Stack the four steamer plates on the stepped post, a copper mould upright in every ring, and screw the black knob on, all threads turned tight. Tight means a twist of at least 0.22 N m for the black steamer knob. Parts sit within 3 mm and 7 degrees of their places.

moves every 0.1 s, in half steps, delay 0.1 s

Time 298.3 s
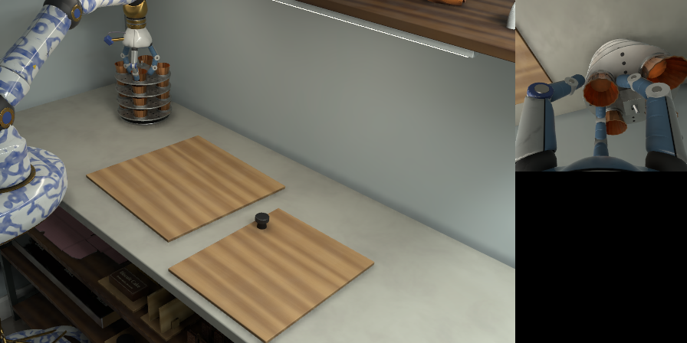C530 R411682719499600501507499600056t500463646i531517646m468518646e378614645

R501488498t500499500
R502468494498498499500
R505456469498494499500
R510460431500488500500
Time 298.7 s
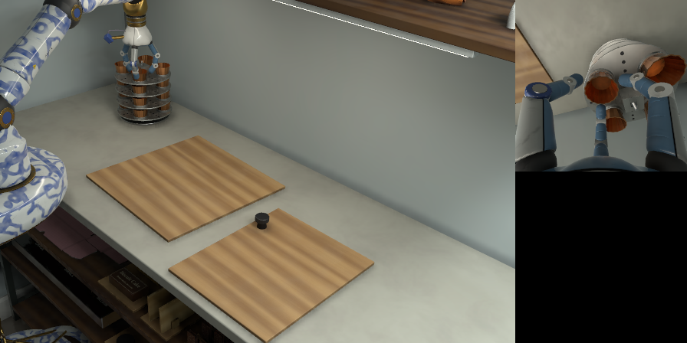C530 R411679719500600500506500600060t500462646i533519646m467519646e378614644

R521472402500484500500
R532484393499480502500
R545498397499480502500
R555510402497480500500
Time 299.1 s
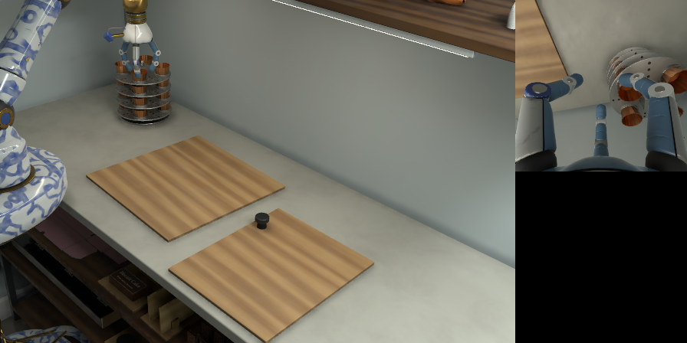C530 R415674701500600501496499600061t500461646i533519646m467519646e377596631

R562518404498482499500e513472455
R566522407498482499500
R567524410499482502500
R570524410499480502500
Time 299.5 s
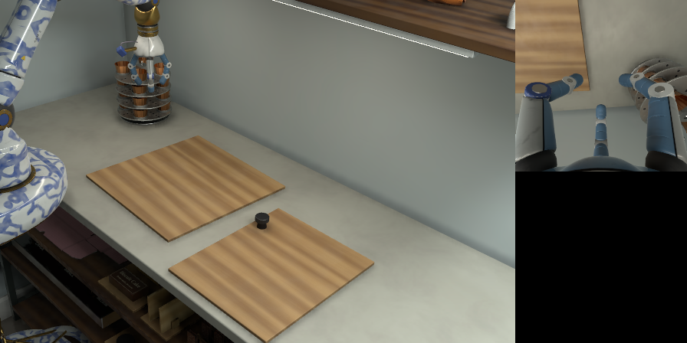C530 R427677682500600501482499598061t500461646i533519646m467519646e380589620

R568524411500480500500
R567524410498482499500
R567526410498482499500
R566526412498482499500
